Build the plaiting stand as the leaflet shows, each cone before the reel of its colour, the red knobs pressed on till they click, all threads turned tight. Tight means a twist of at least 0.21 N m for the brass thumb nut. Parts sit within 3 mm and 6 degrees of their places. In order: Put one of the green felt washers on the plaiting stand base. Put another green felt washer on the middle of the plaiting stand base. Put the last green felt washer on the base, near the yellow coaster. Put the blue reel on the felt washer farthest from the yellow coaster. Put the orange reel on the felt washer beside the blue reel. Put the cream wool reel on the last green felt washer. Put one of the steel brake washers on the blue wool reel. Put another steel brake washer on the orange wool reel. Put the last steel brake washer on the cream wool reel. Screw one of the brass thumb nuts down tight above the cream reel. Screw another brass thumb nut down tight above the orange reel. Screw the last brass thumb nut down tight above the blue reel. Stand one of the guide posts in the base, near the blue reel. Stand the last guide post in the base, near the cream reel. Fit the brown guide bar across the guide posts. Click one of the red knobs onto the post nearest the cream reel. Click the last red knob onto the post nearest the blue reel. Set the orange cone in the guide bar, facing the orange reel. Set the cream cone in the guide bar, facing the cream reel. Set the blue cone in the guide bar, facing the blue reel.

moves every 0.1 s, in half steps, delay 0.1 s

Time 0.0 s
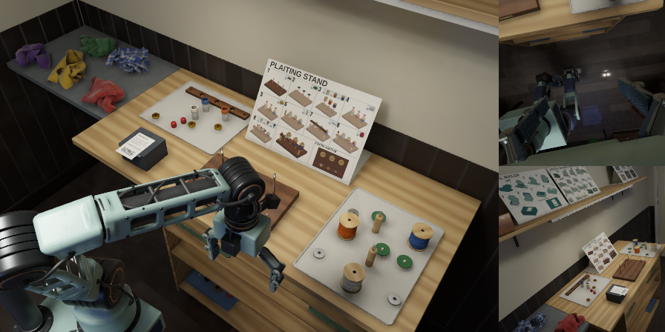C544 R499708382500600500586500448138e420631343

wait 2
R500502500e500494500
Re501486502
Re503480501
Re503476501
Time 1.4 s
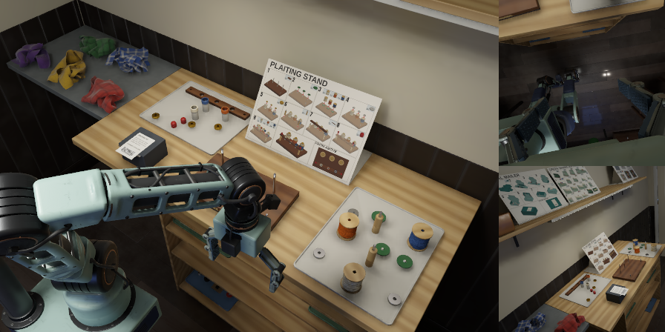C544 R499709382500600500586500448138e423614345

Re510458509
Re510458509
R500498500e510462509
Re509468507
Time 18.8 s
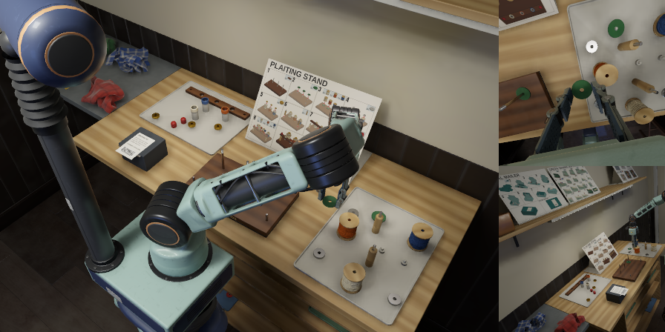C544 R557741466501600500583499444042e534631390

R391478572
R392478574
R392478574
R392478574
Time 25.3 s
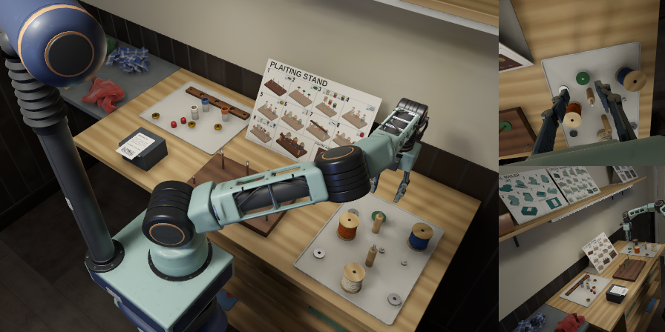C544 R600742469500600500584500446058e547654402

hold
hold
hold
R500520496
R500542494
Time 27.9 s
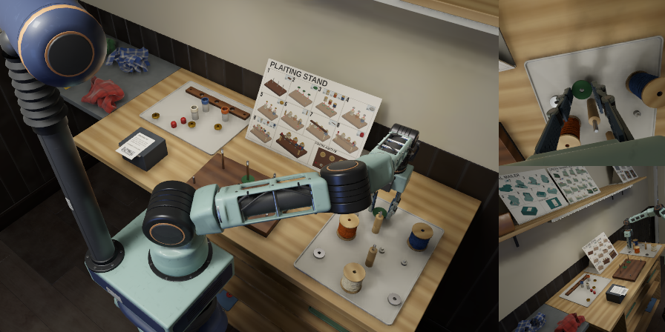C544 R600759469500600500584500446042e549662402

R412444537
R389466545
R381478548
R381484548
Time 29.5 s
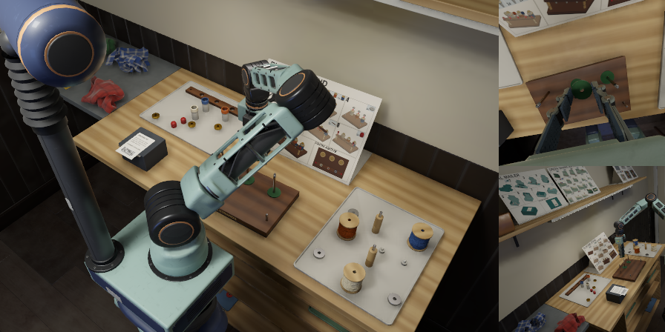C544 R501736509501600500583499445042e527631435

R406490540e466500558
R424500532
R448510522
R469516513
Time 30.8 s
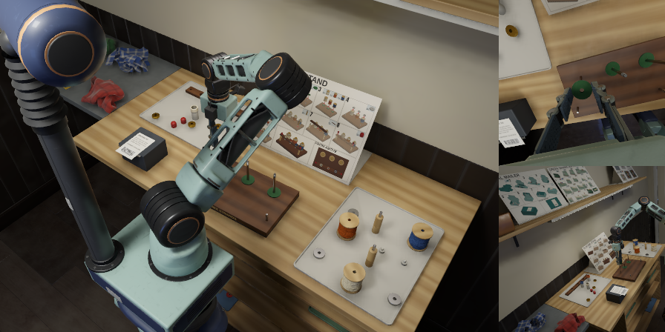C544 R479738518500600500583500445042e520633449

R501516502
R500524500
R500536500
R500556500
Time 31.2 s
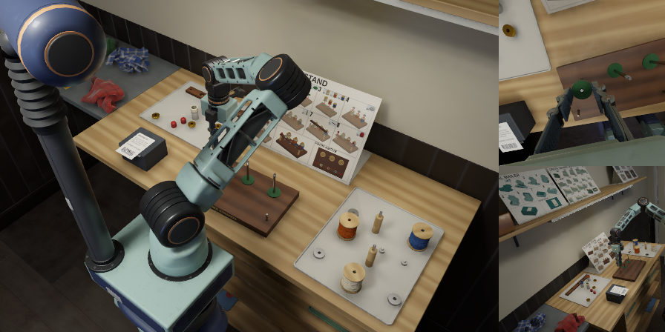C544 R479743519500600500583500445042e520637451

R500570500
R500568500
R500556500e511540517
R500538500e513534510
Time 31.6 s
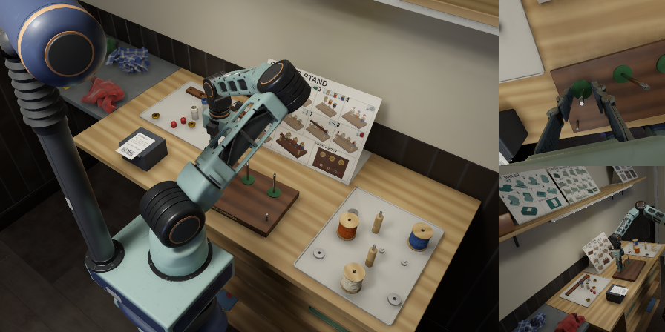C544 R479756519500600499583500445042e521642456

R500524500e509522505
Re504508500
R500502500
hold
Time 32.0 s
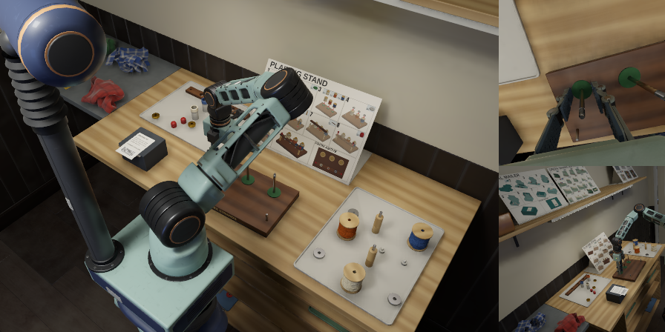C544 R479762519500600500583500445042e522648457

hold
R500500500500500500512
hold
hold
hold
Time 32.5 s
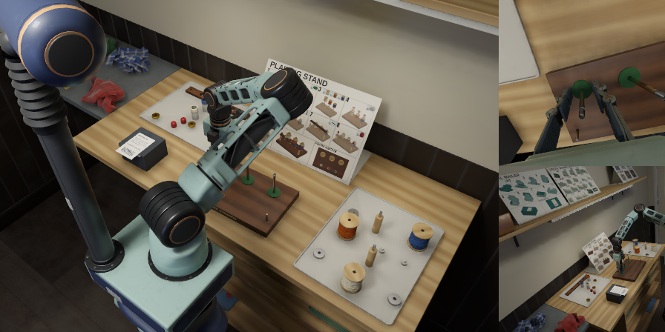C544 R479762519500600500583500445054e522647457

hold
hold
R500490500
R500470500
R500442500
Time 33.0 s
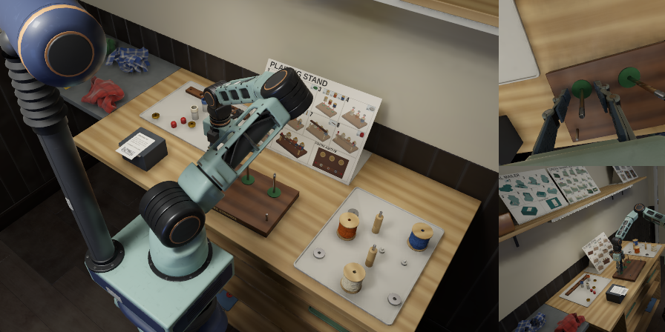C544 R479761519500600500583500445055e522647457

R500416500
R509402496
R523400488
R548422475
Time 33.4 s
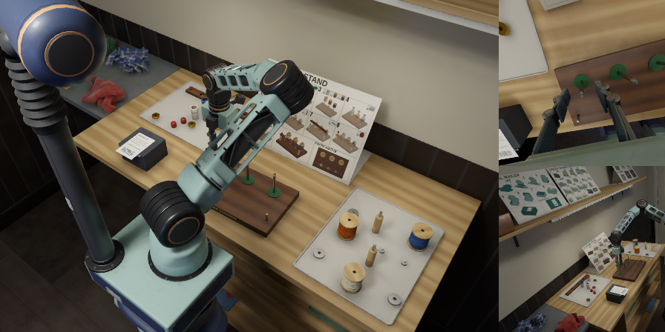C544 R480744519500600501583500445055e522638451

R581454459
R604484448498502501516
R615500443e543502417
R611506444e540508420
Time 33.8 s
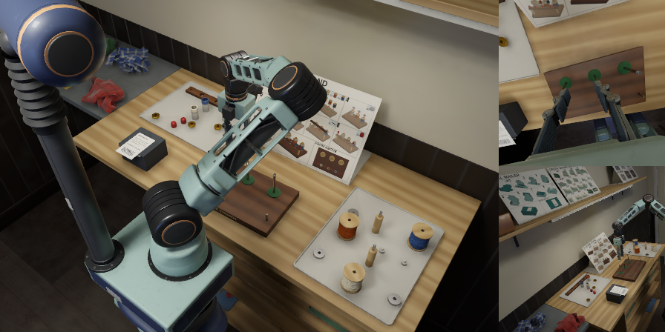C544 R499733509500600500583500444058e530632431

R615508443e534508421
R613508444499500498500e525508426
R615508443e522510428
R612506442e520514433
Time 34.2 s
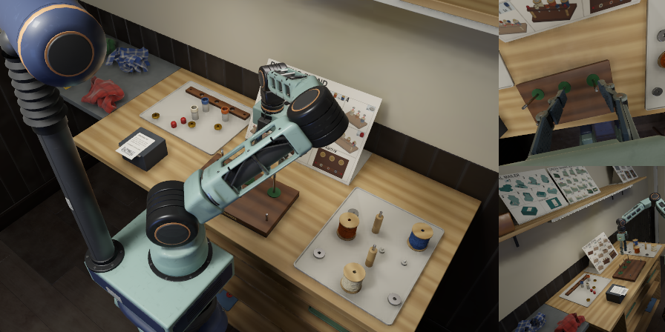C544 R523734497500600500583501444071e536634413

R614508441
R615508443
R613508444
R611506444
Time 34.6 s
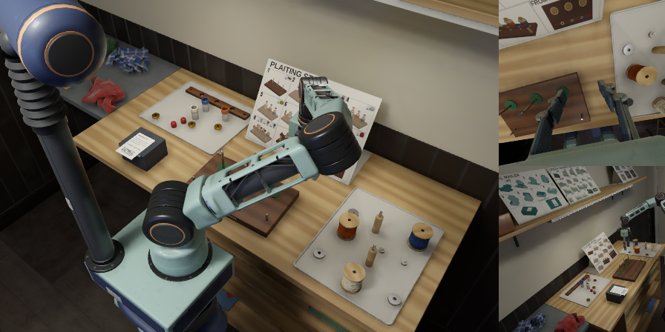C544 R545736486500600500583500444071e539637403

R615506443
R613508444
R615508443
R615508443
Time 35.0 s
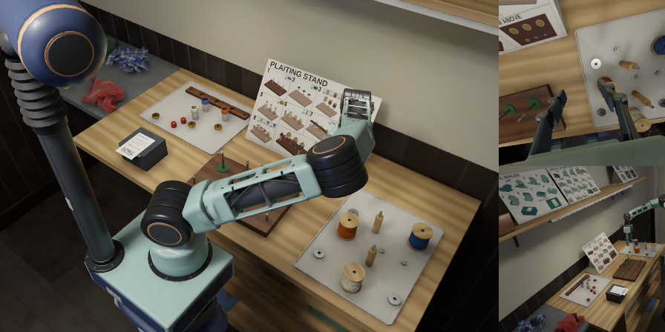C544 R570737473499600500583501444071e542643394

R613508444
R613508444
R613508444499502498500
R612506446
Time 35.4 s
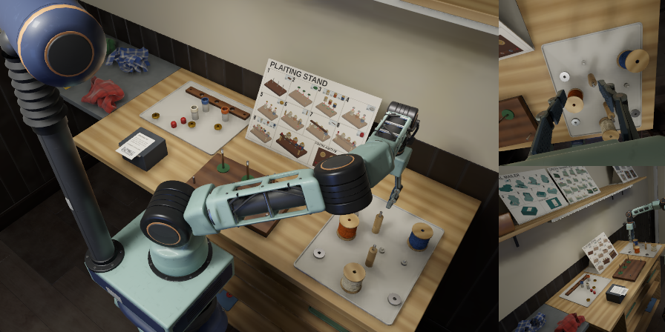C544 R595739461499600500583501444071e545651391

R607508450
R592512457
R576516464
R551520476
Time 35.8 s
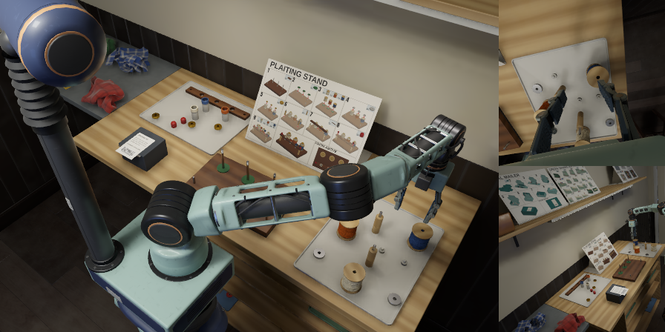C544 R617741449498600500583502444071e549661396

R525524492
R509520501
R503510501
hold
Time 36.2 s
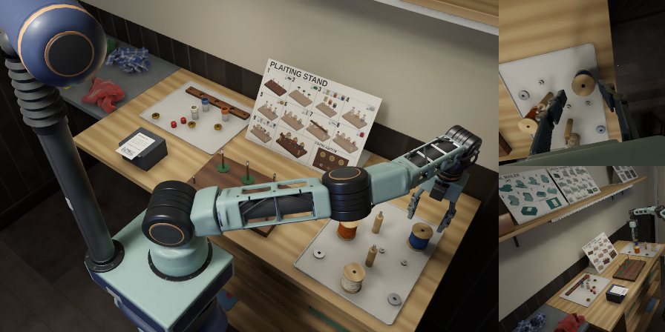C544 R624745446499600500583501444071e550667401

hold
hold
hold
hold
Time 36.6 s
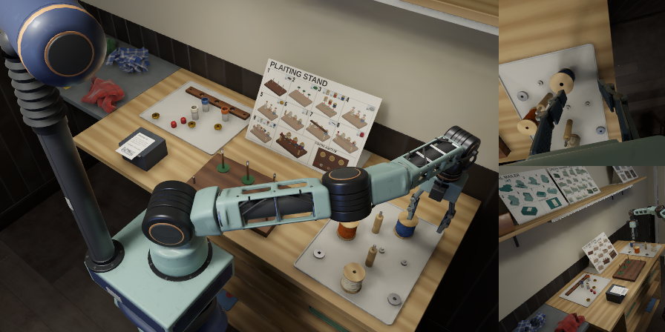C544 R624746446500600500583500444070e550667400

hold
R497484503
R492470512
R475472534
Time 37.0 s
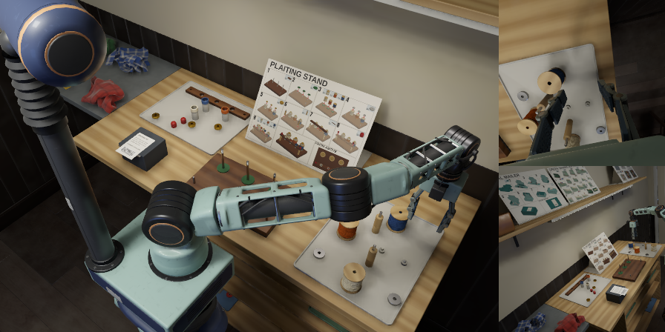C544 R624743447500600500582500443071e550665400

R458488555
R455504558500500500500
R464514548
R479522526
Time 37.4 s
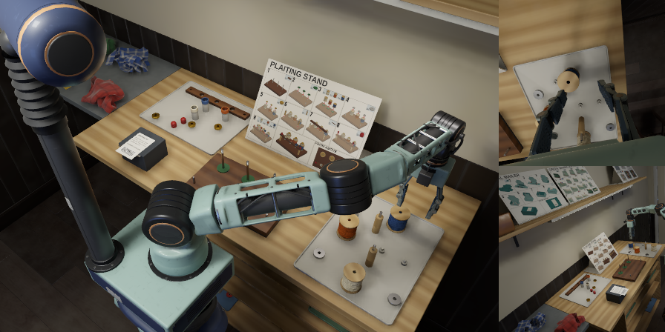C544 R616742457500600500582499443071e549661401

R490526513
R499516503
hold
hold
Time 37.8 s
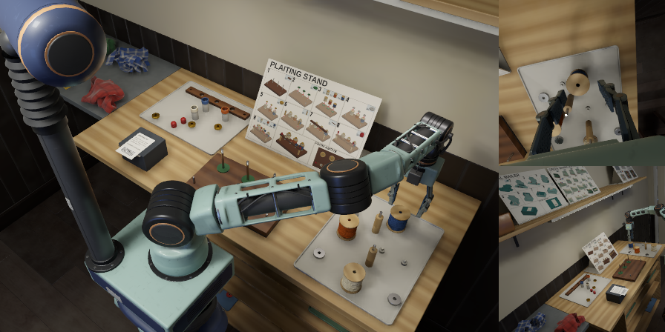C544 R614746460500600500582500443071e549663402

hold
R494516507
R490530513
R491540510
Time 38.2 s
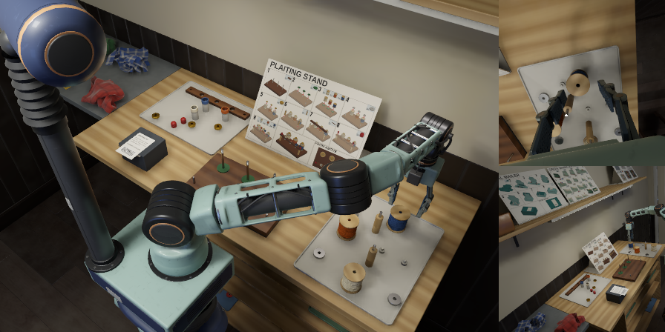C544 R613748461500600500582500443071e549664402

R497542503
R500534500e500506504
R501522502e499498507
R500510500e499498503
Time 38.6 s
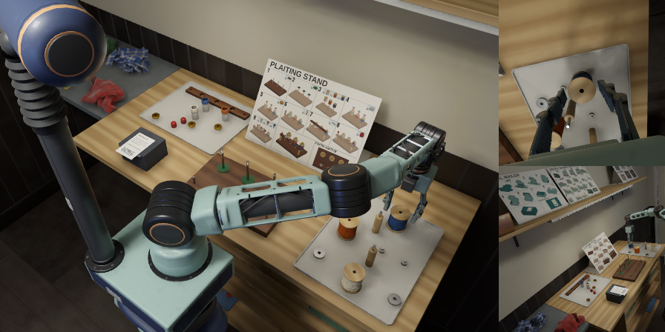C544 R612756462500600500582500443071e550666404

hold
hold
hold
R498498501500500500481
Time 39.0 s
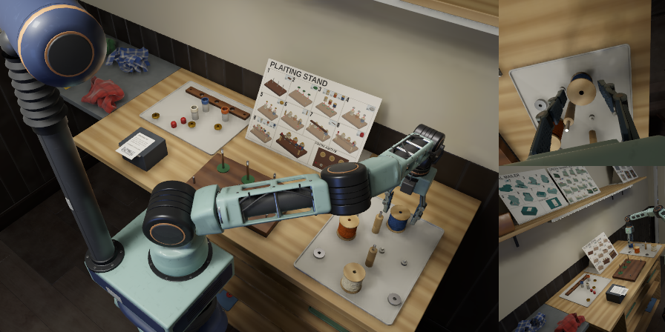C544 R612756461500600500582500443071e550666403

R500500500
hold
hold
hold
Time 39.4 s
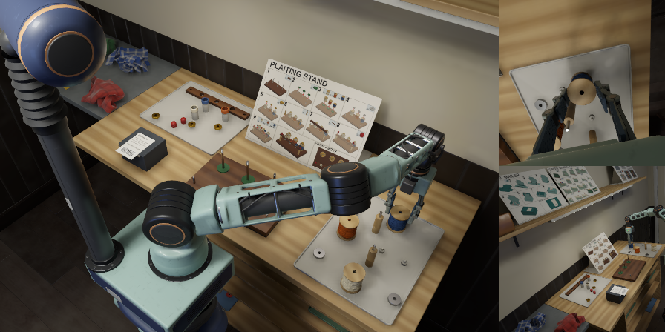C544 R612756461500600500582500443055e550666403

hold
R500496500500500500495
R500478500
R500454500
R496424502
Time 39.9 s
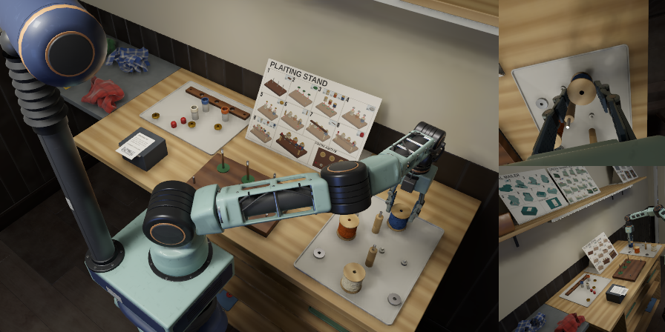C544 R612751462500600500582500443054e549664403

R488402503
R458404513
R422420526
R394448536
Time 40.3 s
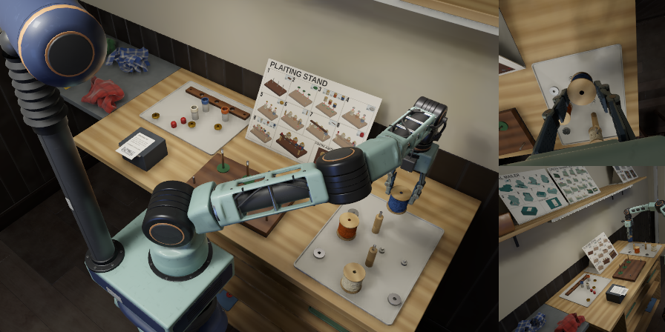C544 R606734464501600500582499443054e547654401

R377470539
R376484540
R373484543
R373484543
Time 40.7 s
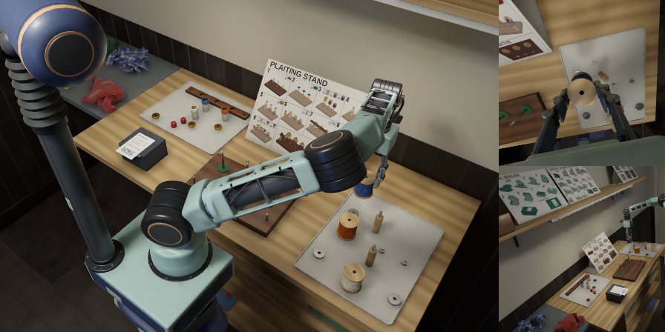C544 R577727473501600500582499443054e539638396

R372484541
R375484542502498504500
R373484543
R373484543
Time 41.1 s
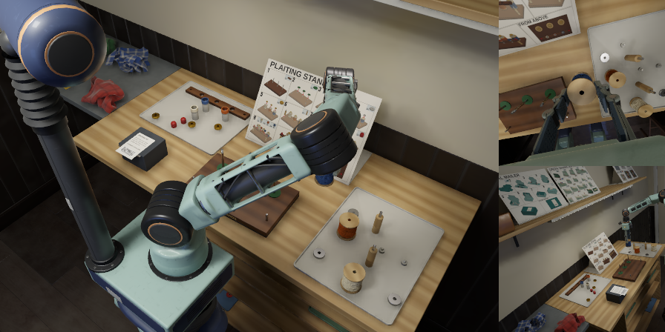C544 R553724481501600500583500444054e534630398

R380484540
R391488535
R407492531
R432504524
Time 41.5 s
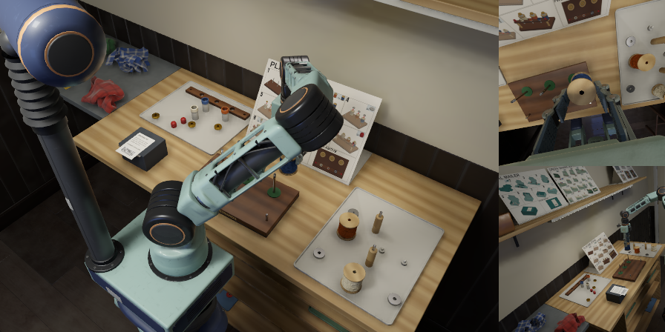C544 R528721489501600500583500444054e528623405

R452512516
R477516507
R493516503
hold
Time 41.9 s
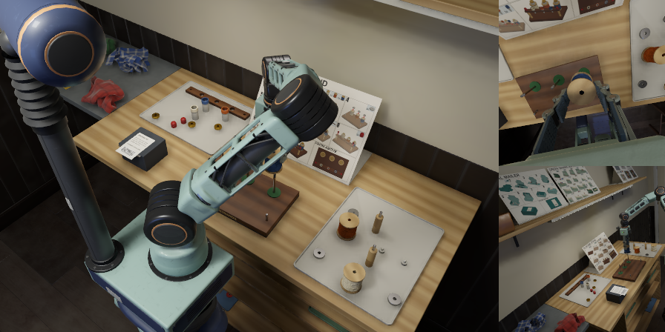C544 R519723492500600500583500444054e526621410

R500504500
hold
hold
R505510496
R509518492498500501500
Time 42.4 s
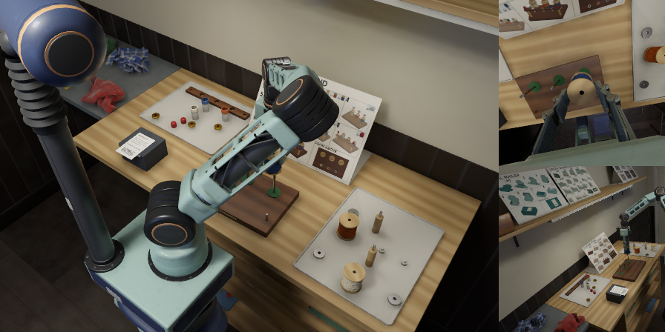C544 R519724492500600501583501444054e527622411

R508522492
R505522496
R501524497
R500530500
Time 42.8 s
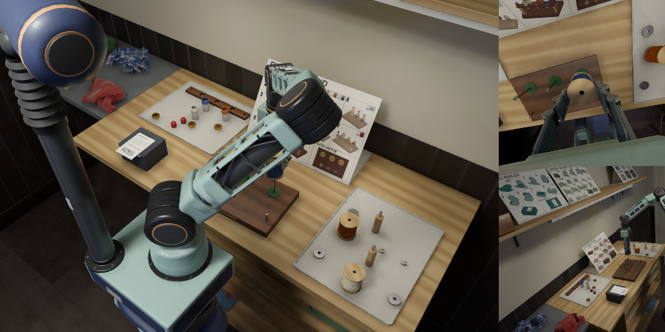C544 R521729491499600500583500444054e529624411

R500550500
R500566500
R500568500
R500556500
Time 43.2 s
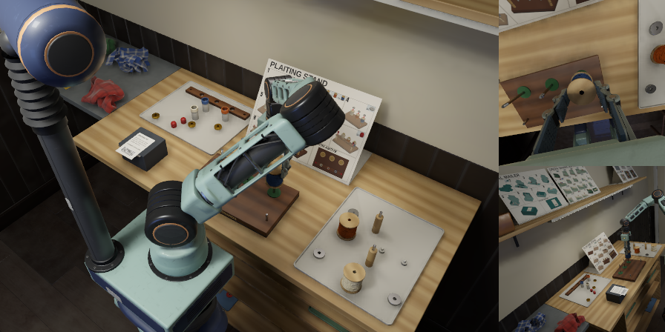C544 R521740491499600499583500444054e531628415

R499540498
R498524501
R500510500
hold
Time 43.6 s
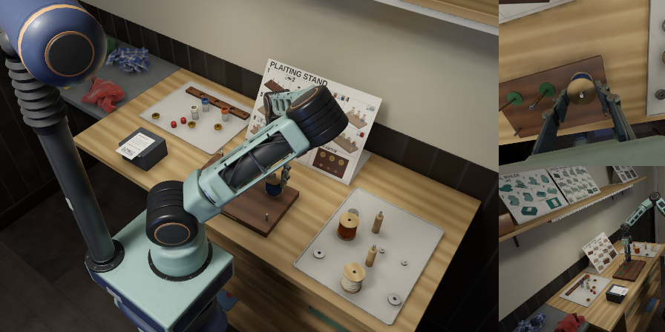C544 R521749491499600500583500444054e534632418

R500500500501500502500
R500500500
hold
R500500500500500500514
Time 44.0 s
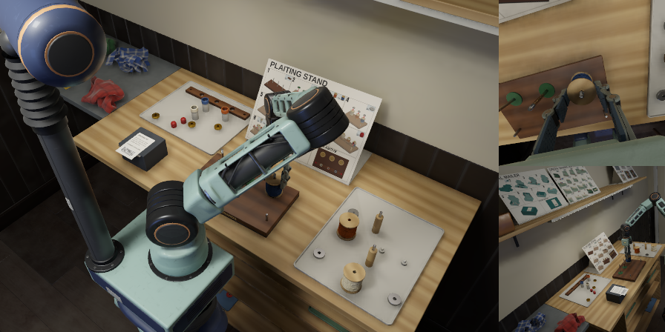C544 R521749491499600500583501444054e534633418

hold
hold
hold
R500496500
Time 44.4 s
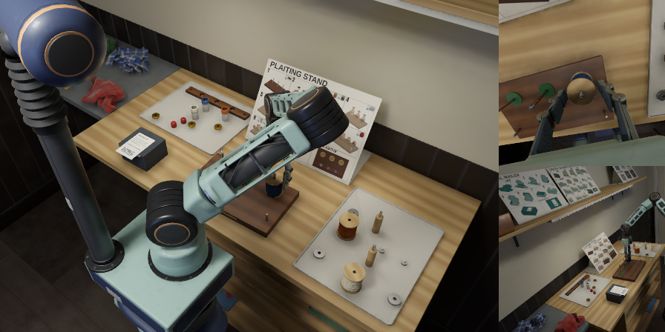C544 R521749491499600500583501444069e534633418

R500482500
R503462497
R519442488
R537436476
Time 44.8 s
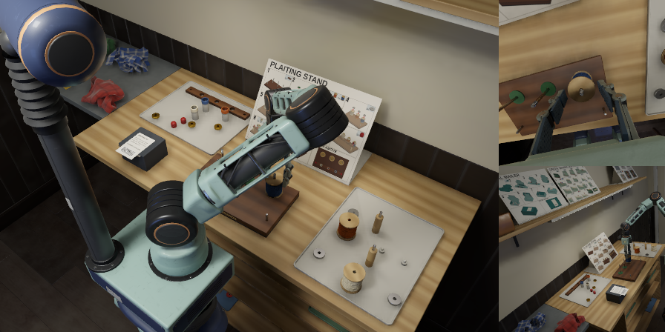C544 R521745491499600500583501444069e533630416

R565454458500498500500
R586478442500498500503
R600494434
R604502432
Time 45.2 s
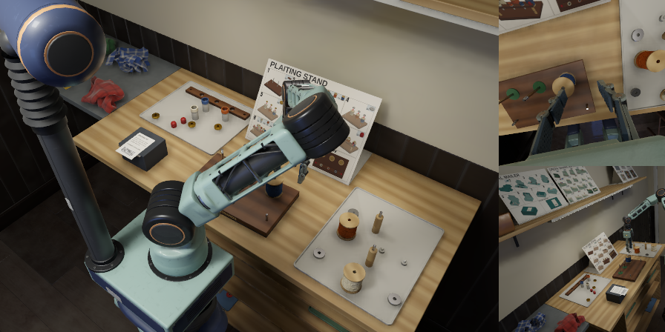C544 R536735480499600501584501445072e532628399

R603506430499500498500
R600506434499498498500
R596506435
R588508441
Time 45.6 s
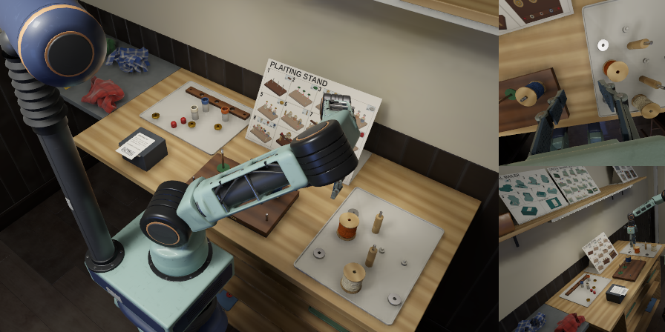C544 R556736467499600501584501446072e534631390

R573512452
R554518464
R533522480
R514524492
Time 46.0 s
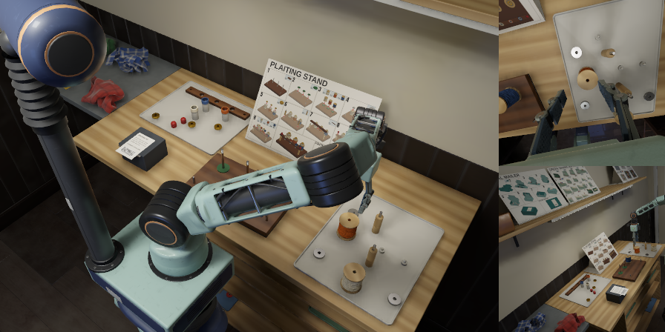C544 R573739456499600500584501446072e537637383

R502514499
hold
R500500500499500498500
hold
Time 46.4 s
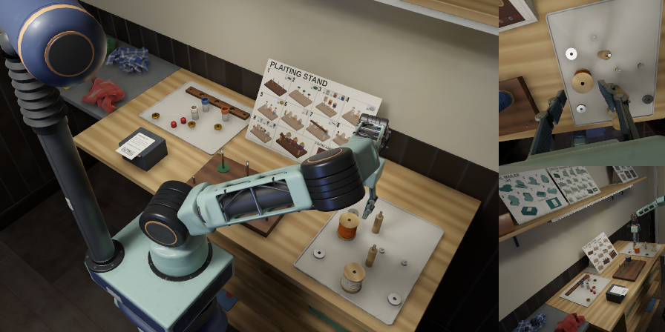C544 R574742455499600500584500446072e537638383

R500504500
R499520498
R501540497
R501554497
